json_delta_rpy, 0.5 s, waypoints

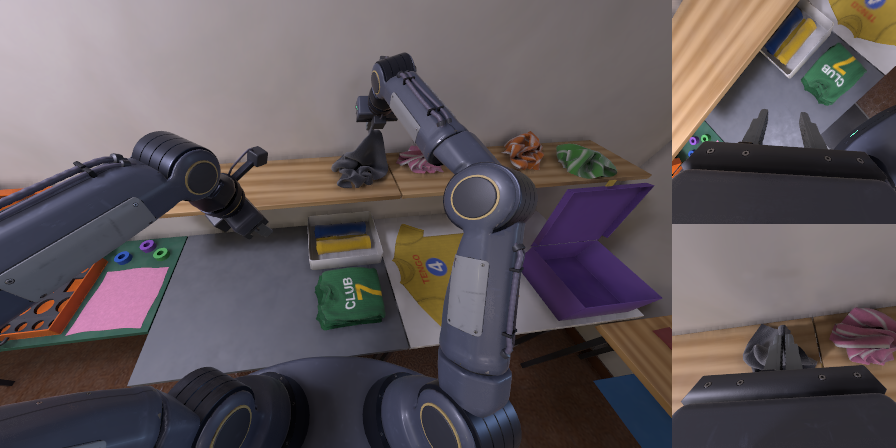R 726 -103 542, 67 5 -74, 7 -100 0, 4. L 376 168 488, 41 -10 -91, -68 -70 -22, 45. Base. Head 0 48. Camera 52 1 847, 67 0 -74, 0 -100 0

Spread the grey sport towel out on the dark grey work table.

{"right": {"position": {"x": -60.1, "y": 29.9, "z": 60.0}, "rotation": {"roll": 0.3, "pitch": -3.5, "yaw": 2.1}, "grip": 0.00}, "left": {"position": {"x": -0.3, "y": 0.1, "z": -0.2}}, "base": {"forward": -0.1, "left": 0.0, "turn_left": 0.0}, "head": {"pan": 0.1, "tilt": 0.0}}
